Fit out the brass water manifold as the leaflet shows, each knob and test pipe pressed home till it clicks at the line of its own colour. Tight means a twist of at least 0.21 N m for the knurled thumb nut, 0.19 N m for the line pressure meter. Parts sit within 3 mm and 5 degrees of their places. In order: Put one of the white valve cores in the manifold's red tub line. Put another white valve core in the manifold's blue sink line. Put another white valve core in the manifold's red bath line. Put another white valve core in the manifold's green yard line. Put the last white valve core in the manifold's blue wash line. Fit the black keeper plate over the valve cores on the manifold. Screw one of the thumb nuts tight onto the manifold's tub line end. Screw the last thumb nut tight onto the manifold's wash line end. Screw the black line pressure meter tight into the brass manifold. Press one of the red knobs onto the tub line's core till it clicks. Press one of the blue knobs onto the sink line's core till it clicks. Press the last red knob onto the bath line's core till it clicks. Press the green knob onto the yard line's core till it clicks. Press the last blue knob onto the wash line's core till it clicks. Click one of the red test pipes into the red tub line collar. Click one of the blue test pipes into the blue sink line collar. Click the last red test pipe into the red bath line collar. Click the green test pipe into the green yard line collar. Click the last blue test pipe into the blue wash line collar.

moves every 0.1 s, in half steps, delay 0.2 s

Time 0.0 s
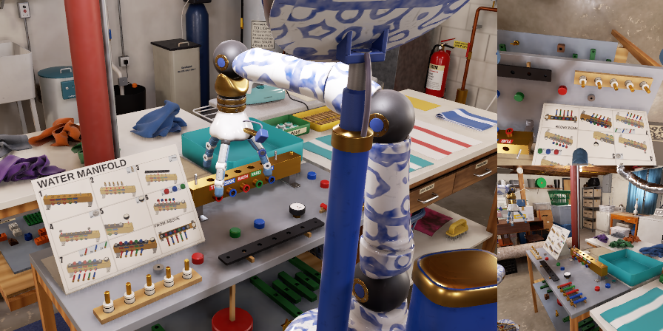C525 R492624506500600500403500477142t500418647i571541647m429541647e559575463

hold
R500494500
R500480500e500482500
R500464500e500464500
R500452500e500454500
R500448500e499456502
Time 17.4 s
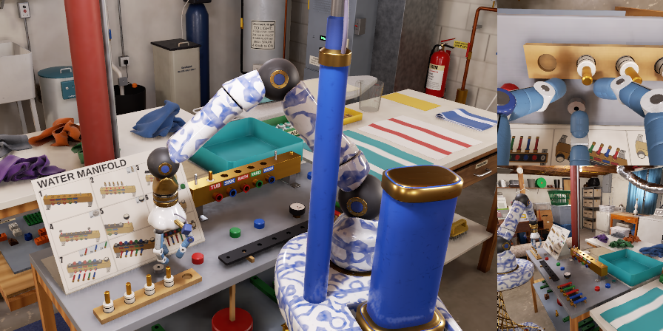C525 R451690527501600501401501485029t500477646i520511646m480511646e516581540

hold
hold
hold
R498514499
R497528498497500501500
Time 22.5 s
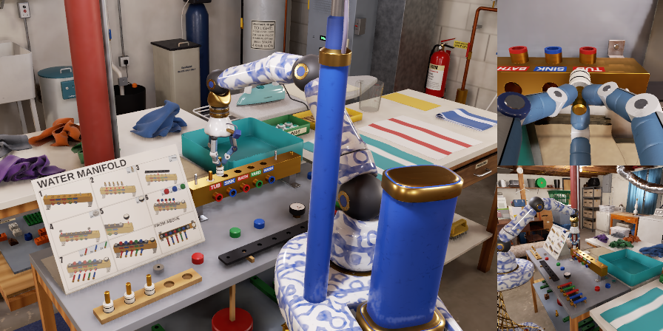C525 R480669627500600499401500486006t500489645i509505645m490506646e540587576

R506516528
R501510513
R501504503
hold
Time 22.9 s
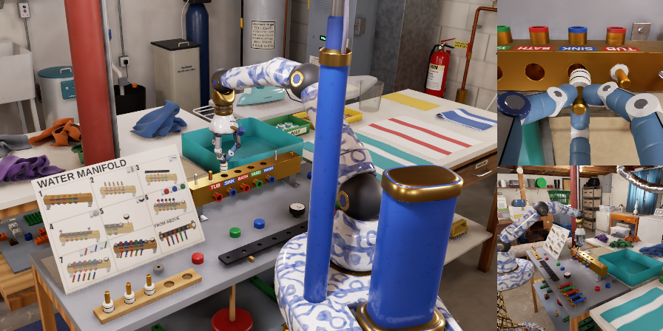C525 R482671637500600500401500486006t500488646i509505645m490506646e539593581

hold
R500500500
R500504500503500499500
R501508498504500498500
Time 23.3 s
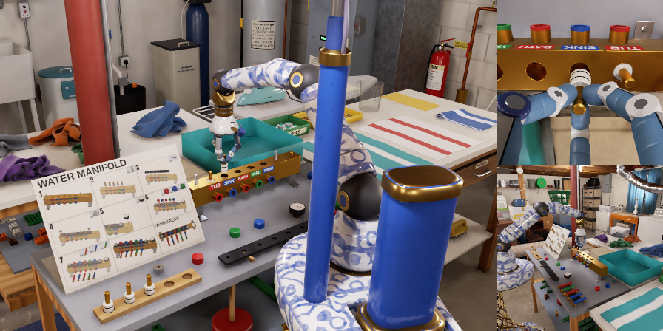C525 R483672638500600500401500486006t500488646i509505645m490506646e539593582

R502510497504500498500
R501510498
R500510500
R500510500
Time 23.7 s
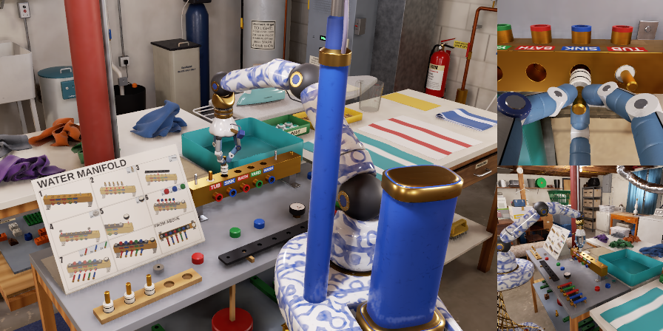C525 R483673638501600502401501486006t500488646i509505645m490506646e538593581

R500510500
R500510500
R500510500
R500510500
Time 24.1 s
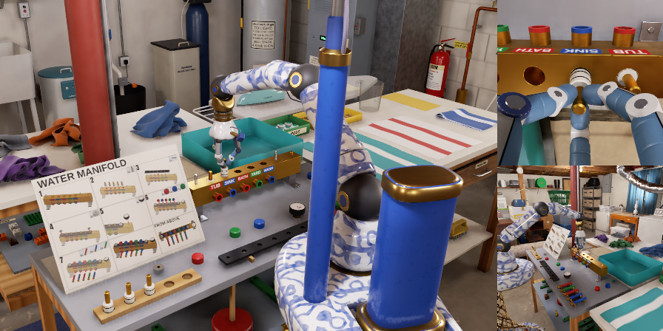C525 R483676638501600502401502486006t500488646i509505645m490506646e538593581

R500510500
R500512500
R500512500
R501512498
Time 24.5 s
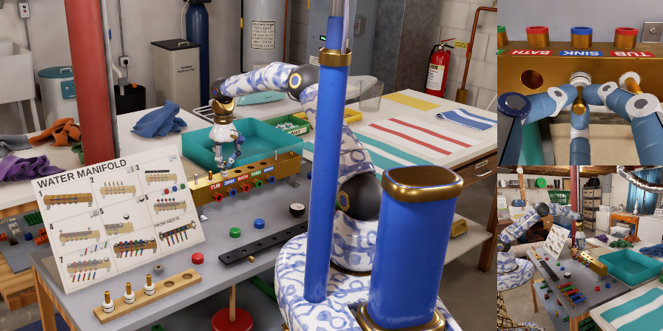C525 R483678638501600502401502486006t500488646i509505645m490506646e538594582

R501512498
R500510500
R500510500
R500508500
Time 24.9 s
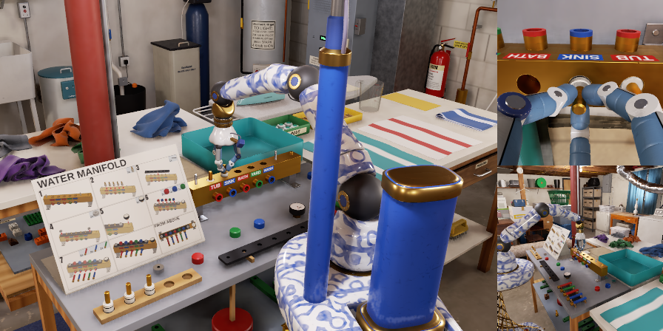C525 R483681638501600502401502486006t500488646i509505645m490506646e538595582

R500508500
R500506500
hold
hold
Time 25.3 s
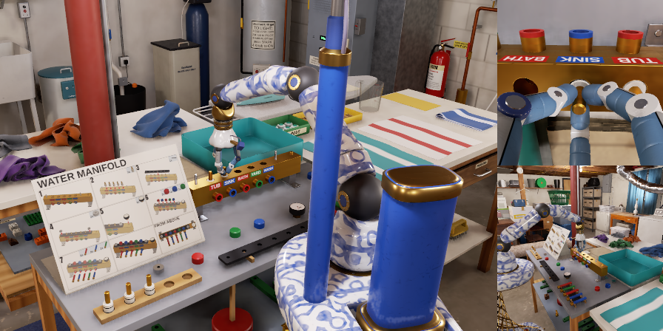C525 R483682638501600502401502486006t500488646i509505645m490506646e537595583

Rt500507497i492495496m509494495
Rt500501499i499499499m502499499
Rt500499500i501500500m499500500
Rt500499500i501501500m499501500
Rt500498500i502501500m499501500
Rt500498500i502501500m498501500
Rt500492500i507504500m493504500
Rt500492500i508504500m493504500
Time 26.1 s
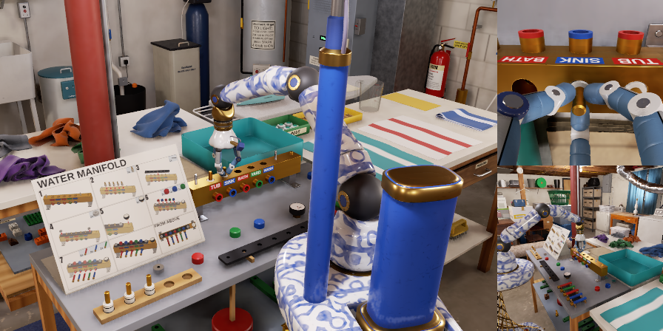C525 R483683638501600502401502486011t500486646i511506646m488507646e537595583

Rm494503500
Ri504502501
R502494501
R502478501
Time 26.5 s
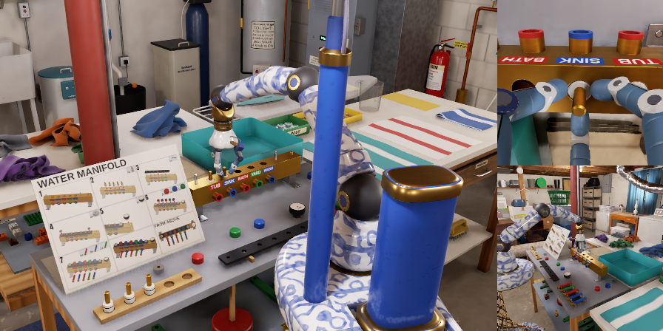C525 R483683638501600502401502486026t500478646i518510646m482511646e537595583

R498462492
R494456472
R487458446
R483466415
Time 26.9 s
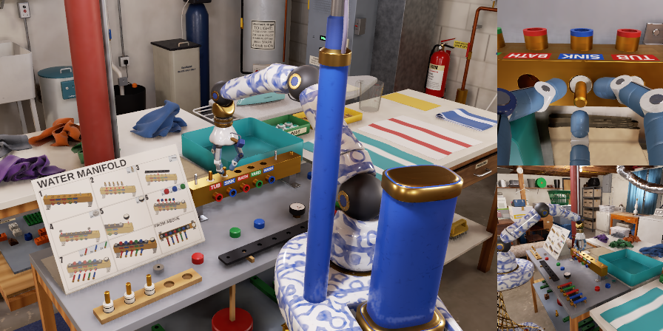C525 R483679638501600503401502486029t500478646i520511647m480511646e538594582

R477474392
R474478378
R472484373
R470488369
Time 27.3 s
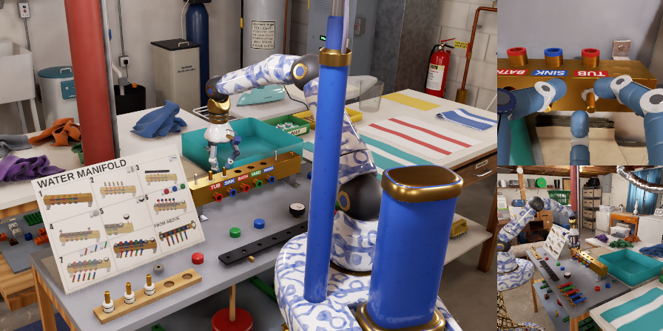C525 R479672622501600503401501486029t500478646i520511647m480511646e539584572

R467492370
R465500373
R464512375496500500500
R459524379
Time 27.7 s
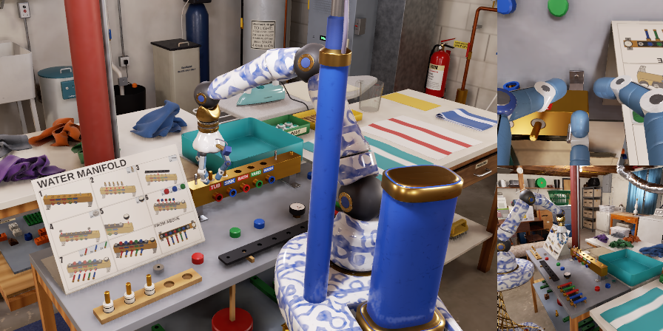C525 R472669595501600503401501486029t500478646i520511647m480511646e539575559

R454532383
R452540386497498501500
R449544387
R448542385
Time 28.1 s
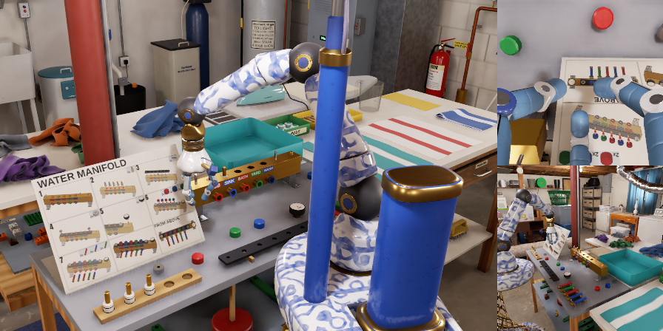C525 R465673572501600502401501486029t500478646i520511647m480511646e534574552

R449536387
R452532390
R455528400498498503500
R460524410
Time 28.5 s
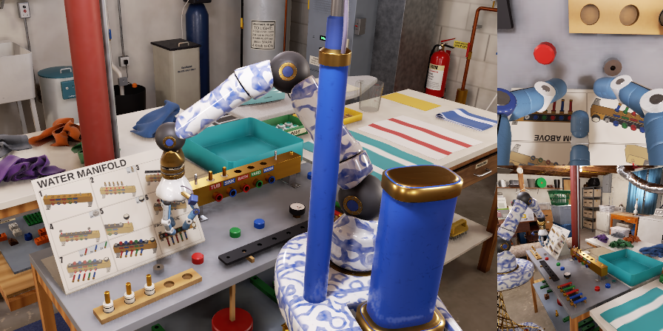C525 R454681548501600501401502485029t500478646i520511647m480511646e522579546

R467520422
R471516434
R478516450
R486518467
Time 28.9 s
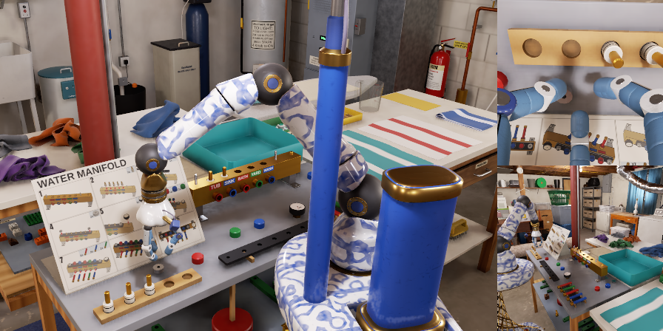C525 R445687527501600500401501485029t500478646i520511647m480511646e512584540

R492516483
R497510493
hold
hold
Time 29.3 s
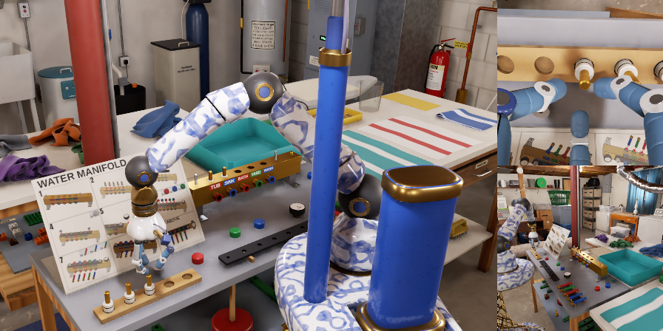C525 R440691518500600500401500485029t500478646i520511647m480511646e508588536

hold
hold
R498512499
R497524498
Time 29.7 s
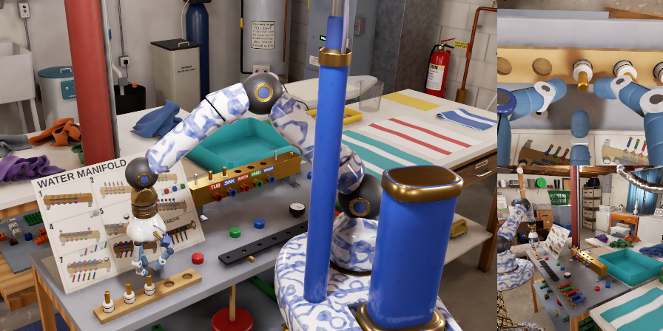C525 R440692518500600500401500485029t500478646i520511647m480511646e508588536

R497532498
R496532500
R500526500
R500520500
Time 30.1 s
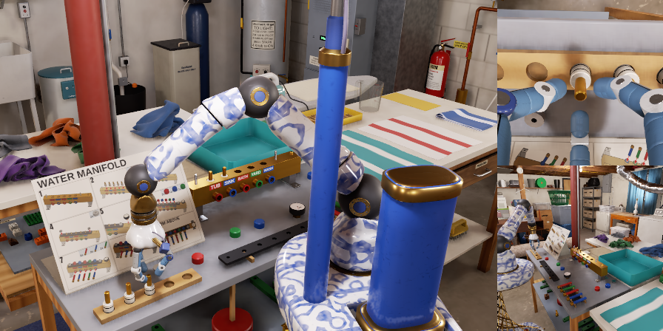C525 R440697517500600500401500485029t500478646i520511647m480511646e506590536

R500510500
hold
hold
Rt500502500i497499500m502499500
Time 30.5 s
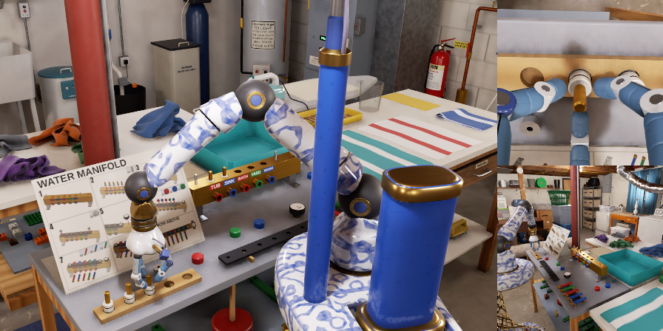C525 R439701517500600500401500485029t500478646i520511647m480511646e504592536

Rt500504500i495498500m504498500
hold
Rt500504500i495497500m504498500
Rt500504500i496497500m504498500
Rt500504500i496497500m504498500
Rt500504500i495497500m504498500
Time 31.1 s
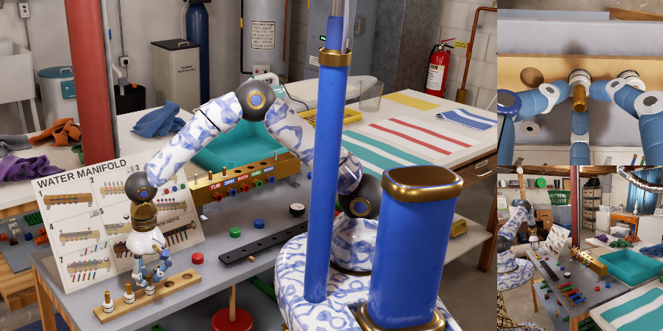C525 R439701517500600500401500485020t500482646i515509647m484509646e504592536

Rt500504500i495497500m504498500
Rt500504500i495497499m504498500
Rt500499500i498499499m501500500
Rt500504497i492496495m506496496
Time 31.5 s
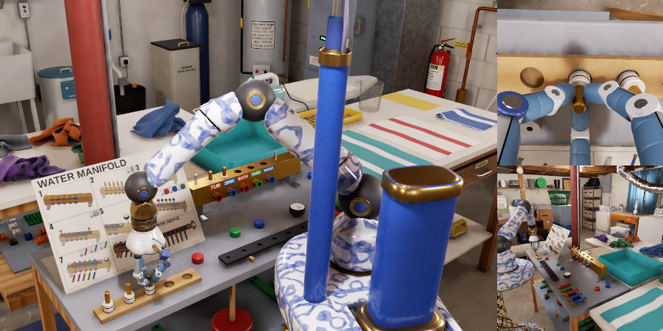C525 R439701517500600500401500485010t500487646i510506647m488507647e504592536

Rt500509495i487492492m512493492
R500498500t500513493i483491489m516491489
R500484500i484491490m515492491
R502468504t500508497i489494494m510494495
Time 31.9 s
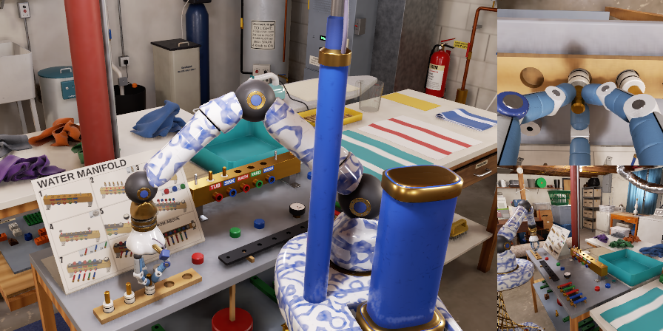C525 R439701517500600500401500485007t500487646i509505646m490506646e504592536

R510460521
R521462542t500508496m510494494
R531468570
R540470593
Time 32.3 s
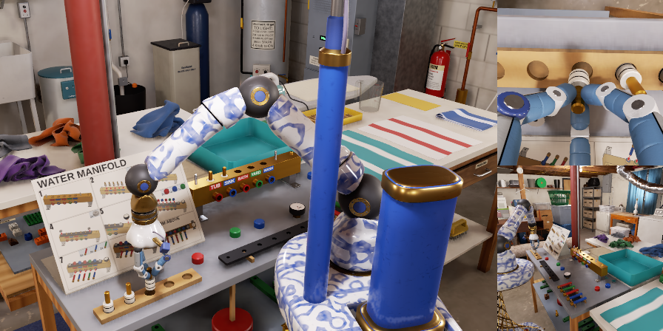C525 R440696518500600500401500485006t500488646i508505646m490506646e507589537

R548468607
R552466612e558472550
R555464614499502497500t500509495i488492492m512493493e562474544
R556462612t500511495i486491491m513492492
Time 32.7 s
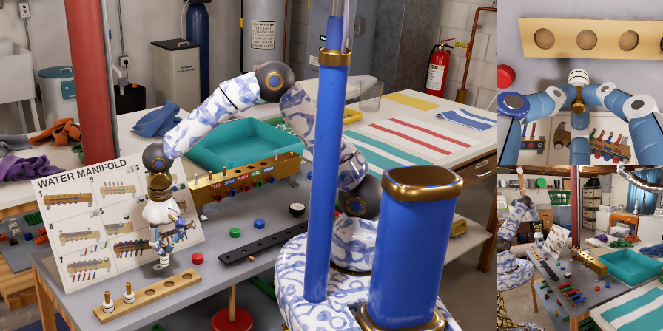C525 R448689537499600500401499485006t500488646i508505646m490506646e517582544

R557460611t500512494i485491490m515491491
R557460611
R557460611500502500500
R557460611
